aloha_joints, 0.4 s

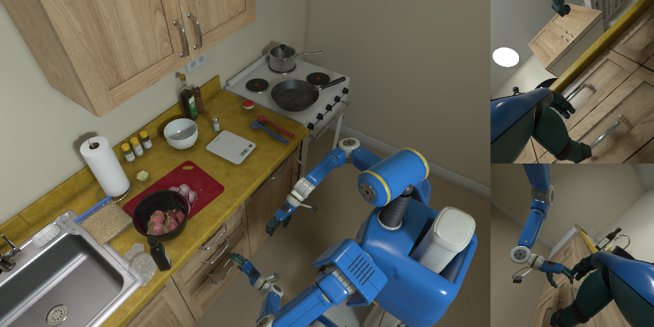R joints 63 43 -68 120 60 -38 16, 429 110 232, 7 30 -95, 21 93 31, 75, tips 15 2 125, 21 92 125, 4 91 125. L joints 24 63 -82 101 -75 -78 139, 528 296 85, 90 1 -44, -44 -1 -90, 63, tips 15 -8 124, 21 -86 125, 4 -86 125. Torso joints 497. Base. Camera 0 738 1513, 46 -49 -74, -77 -64 -6
[0.422, 1.101, -1.434, 1.764, -1.301, -1.363, 2.419, 0.66, 0.015, -0.008, 0.124, 0.021, -0.086, 0.125, 0.004, -0.086, 0.125, 1.092, 0.747, -1.189, 2.098, 1.048, -0.671, 0.281, 0.78, 0.015, 0.002, 0.125, 0.021, 0.092, 0.125, 0.004, 0.091, 0.125, 0.497, 0.000, 0.000, 0.000]

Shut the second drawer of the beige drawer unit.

[0.393, 1.139, -1.435, 1.833, -1.321, -1.390, 2.398, 0.78, 0.015, -0.002, 0.124, 0.021, -0.092, 0.125, 0.004, -0.092, 0.125, 1.093, 0.747, -1.189, 2.098, 1.049, -0.671, 0.281, 0.78, 0.015, 0.002, 0.125, 0.021, 0.092, 0.125, 0.004, 0.091, 0.125, 0.497, 0.000, 0.000, 0.000]
